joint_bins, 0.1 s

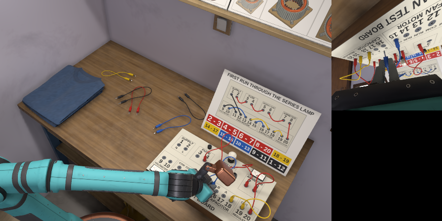R joints 83 -23 125 31 44 -47, 199 -470 130, 43 -53 -73, 78 62 1, 10. Camera -350 -359 1153, 66 6 -75, 9 -100 -1

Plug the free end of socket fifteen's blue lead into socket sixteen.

128 130 131 142 124 112 0
